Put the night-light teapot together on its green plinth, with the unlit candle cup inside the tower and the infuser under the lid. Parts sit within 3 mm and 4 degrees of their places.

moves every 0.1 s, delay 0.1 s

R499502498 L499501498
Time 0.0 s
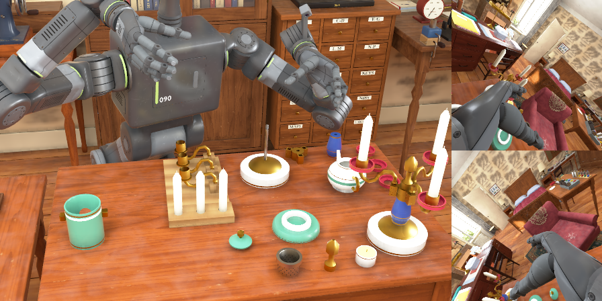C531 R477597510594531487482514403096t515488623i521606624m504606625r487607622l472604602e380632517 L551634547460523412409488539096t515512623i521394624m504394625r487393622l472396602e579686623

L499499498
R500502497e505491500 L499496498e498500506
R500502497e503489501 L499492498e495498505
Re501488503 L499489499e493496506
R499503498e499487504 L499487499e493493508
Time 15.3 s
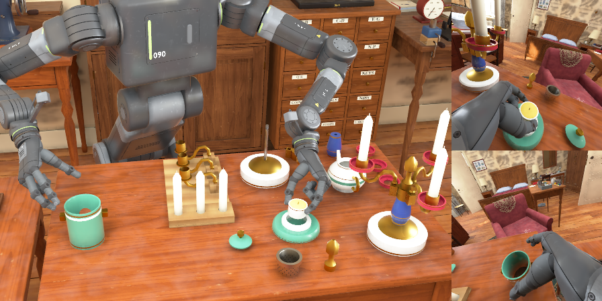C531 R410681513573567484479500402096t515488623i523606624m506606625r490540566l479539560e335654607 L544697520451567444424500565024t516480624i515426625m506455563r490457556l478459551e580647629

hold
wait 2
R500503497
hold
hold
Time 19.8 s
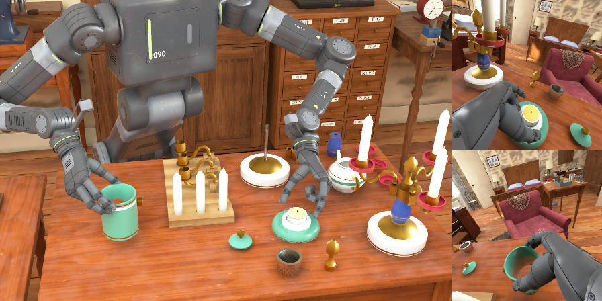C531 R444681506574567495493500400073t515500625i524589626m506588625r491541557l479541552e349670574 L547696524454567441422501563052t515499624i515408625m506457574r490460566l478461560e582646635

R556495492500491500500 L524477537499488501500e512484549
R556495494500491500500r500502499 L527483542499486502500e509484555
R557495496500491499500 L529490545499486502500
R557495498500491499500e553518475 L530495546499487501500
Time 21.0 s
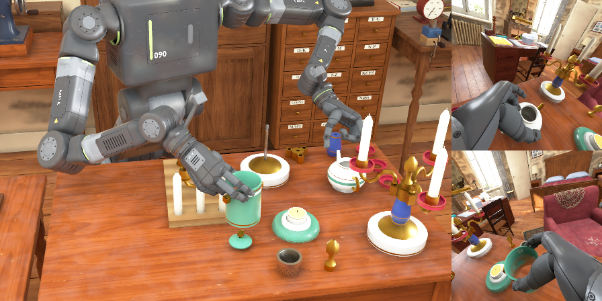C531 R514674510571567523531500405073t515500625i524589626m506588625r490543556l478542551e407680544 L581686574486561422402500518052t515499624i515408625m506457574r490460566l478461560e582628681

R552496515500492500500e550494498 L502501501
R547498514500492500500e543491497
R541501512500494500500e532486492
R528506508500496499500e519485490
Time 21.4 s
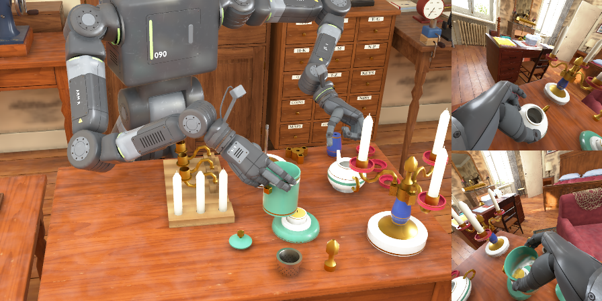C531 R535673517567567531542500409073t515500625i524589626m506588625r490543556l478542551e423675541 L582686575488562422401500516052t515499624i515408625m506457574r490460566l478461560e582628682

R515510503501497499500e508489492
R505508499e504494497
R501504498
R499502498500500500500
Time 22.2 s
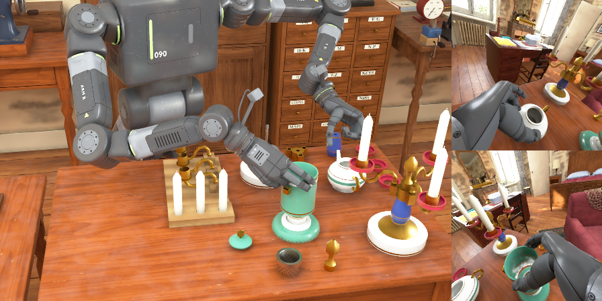C531 R541675519567567534545500411073t516500625i524589626m506588625r490543556l478542551e424672538 L582686575488562422401500516052t515499624i515408625m506457574r490460566l478461560e582628682

L500499498
hold
hold
hold
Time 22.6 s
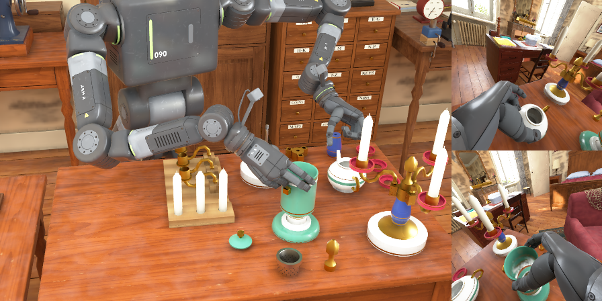C531 R541675519567567534545500411073t516500625i524589626m506588625r490543556l478542551e424672538 L582686575488562422401500516052t515499624i515408625m506457574r490460566l478461560e582627682

R500507498 L500505493t500498500i501501500
R500514498 L500510489t500491501i501508501m500500499r500500499l501500499
R500519497499500501500 L500514486500500501500t500497500i500502500m500500501r499500500l501500500
R500518496 L500515486t500493500i500507500m500500499r500500499l500500499
R500515497 L500514487t500502500i500498500m500500501r500500501l500500501
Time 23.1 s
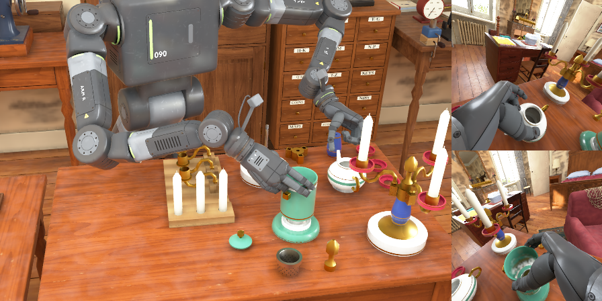C531 R541681519566567533545499411073t516500625i524589626m506588625r490543556l478542551e423673539 L582690571487561422401499516044t515494625i515412626m506457574r490460566l479461559e583632678

R499513499 L499513488i500498500
R499511499 L499511490
R499510498 L498509491
R500507498 L500505494r500500499
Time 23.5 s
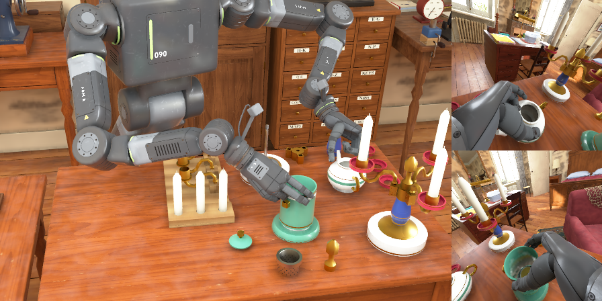C531 R541686519566568533545499411073t516500625i524589626m506588625r490543556l478542551e422675540 L582695567487561422401499516046t515495625i515411626m506457575r490460567l479461560e584636673

hold
hold
hold
Rt501527500m500488499
Rt500521501i499490500m500491499 Lt500499500i500501500
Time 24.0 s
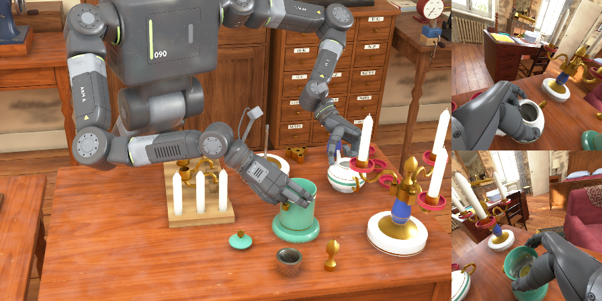C531 R541686519566568533545499411077t516498625i524590626m507589625r490543556l478542551e423675541 L582696567487561422401499516043t515493625i515414626m506457575r490460566l479461560e584636673

Rt500507501i500497500m500497500 Lt500497500i500503500
Rt500499500i500501500m500501500
Rt500499500i500501500 Li500503500
Rt500499500i500502500m500502500 Lt500498500i500504500
Rt500499500i500502500m500502500 Lt500498500
Rt500495499i500507500m500507500r500499501l500499501 Lt500498500i500504500
Rt500493498i500510500m500515500r500499502l500500503 Lt500497500i500504500
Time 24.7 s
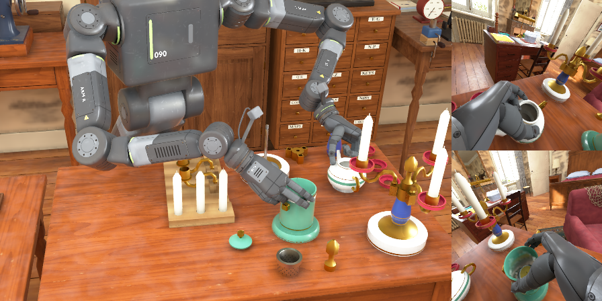C531 R541686519566567533545499411082t516496625i524594626m507592625r490543556l478542551e423675540 L582696567487561422401499516039t515491625i515418626m506457575r490460566l479461560e584636673

Rt500493498r500498506l500499504 Li500504500
Ri500506499r500499504l501497504 L499501498t500497500i500499500
Rr500497504l501498504 Lt500497500
Rr500498503l501499504 Lt500497500
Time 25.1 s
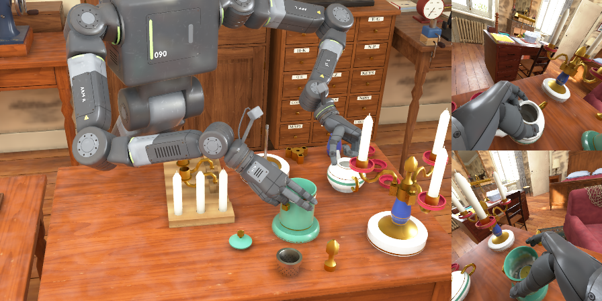C531 R541686519566567533545499411096t516489623i524604625m507605625r490539563l479539558e423675540 L582696567487561422401499516035t515487625i515418626m506457575r490460566l479461560e584636673

Rr500499503 Lt500497500
Rt499500500 Lt500496500
Rr500501501 Lt500491499i500509499m500500498r500500499l500500499
Rr500501501 Lt501481497i502521497m500500497r500500497l501500497
Rr500501501 Lt502472493i503529494m500500497
Rr500501501 Li503527494m500500497r500500497l501499497
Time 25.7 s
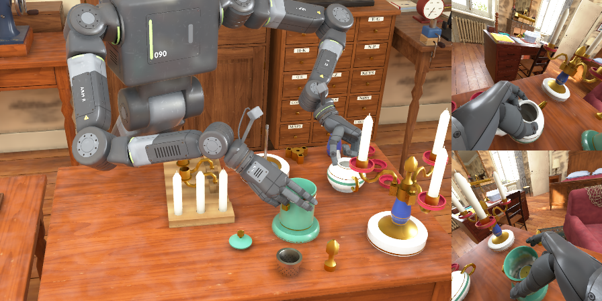C531 R541686519566568533545499411096t515489623i524605625m507605625r490540565l479539559e423675540 L582696567487561422401499516031t515484624i516420625m506457572r490460563l479461557e584637673

Lt502470492i502530493m500500497r500500497l501500497
Lt502471493m500500497r500500497l501500498
Lm500500497r500500497l500500498
hold
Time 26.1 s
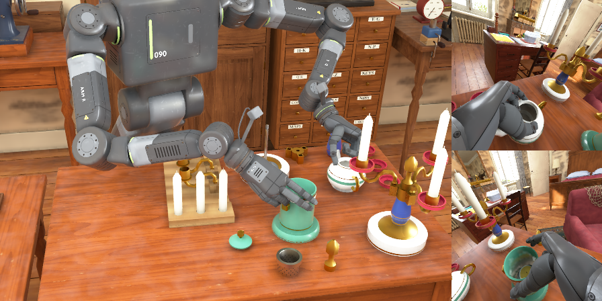C531 R541686519566567533545499411096t515489623i524605625m507605625r490540566l479539559e423675540 L582695567487561422401500516031t515484624i514420625m506456568r490460560l479461555e584636673

L500500498m500500497r500499497l500500498
L500493498
R500502498500501500500 L498484498m500500497l500499498
L493472497500501500500
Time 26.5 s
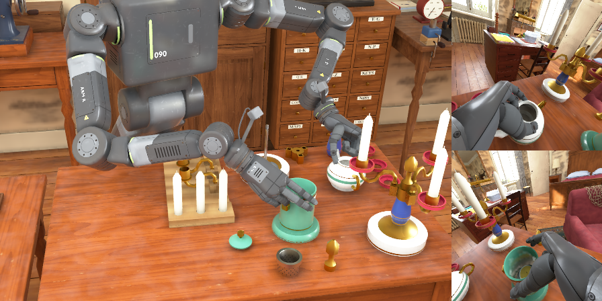C531 R541687518566568532544499410096t515489623i524605625m507605625r490540566l479539559e423675541 L581691567487562422401499516031t515484624i513420625m506456564r490459557l479460552e584635674

R499500499500501500500 L486465497500502500500t501471493m500499498r499499499
R496494497 L479459496500503500500
R494488494 L473457494500503500500r500498499l500499499
R490482488 L469455492500504500500
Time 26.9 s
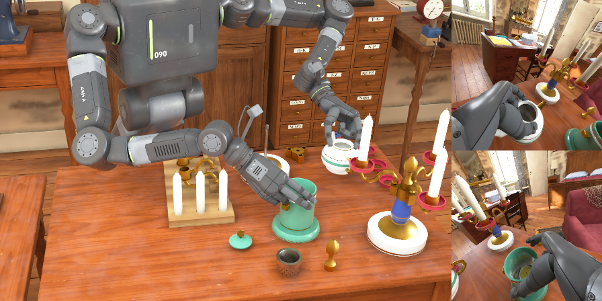C531 R540684518567568532544499410096t515489623i524605625m507605625r490540566l479539559e422674540 L574677566485562423402499519031t514484624i513420625m506455563r490458556l478459551e584631675

R487480482501501499500 L467457490500504500500e501487501
R485487470501502498500 L465463484500504500500e504493491
R485496459502502497500 L463469476499504500500e505501478
R484503451502502496500 L462480467499505500500e504508465
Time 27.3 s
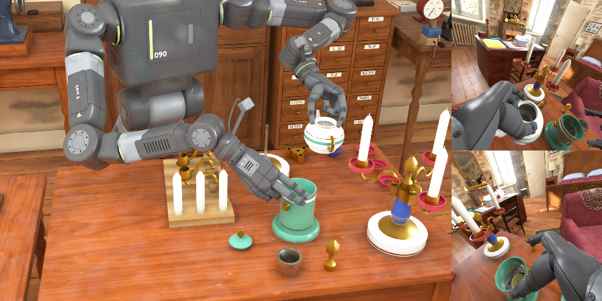C531 R534678507569565531542499409096t515489623i524605625m507605625r490540566l479539559e418671536 L559661561480562424403499525031t514484624i513420625m506455563r490457556l478459551e586631665

R484507449503502496500 L464489461500505500500
R485518452503503496500e497499498 L467496456500504500500
R487527458502503496500e500503503 L473498453500503500500
R490534468502503497500e502506505 L482501450500504500500
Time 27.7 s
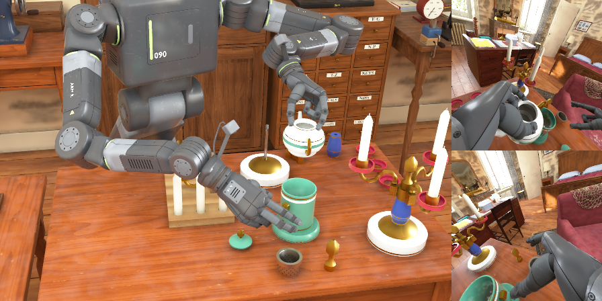C531 R528685486574560530538500407096t515489623i524605625m507605625r490540566l479539559e415669534 L544658542475562425405499531031t514484624i513420625m506455563r490457556l478459551e585638641

R493532475501502498500 L490501448500504500500
R495527482501501498500 L497504451500504500500
R497519487500501499500 L502505458e496500486
R498511493 L504509472499502500500
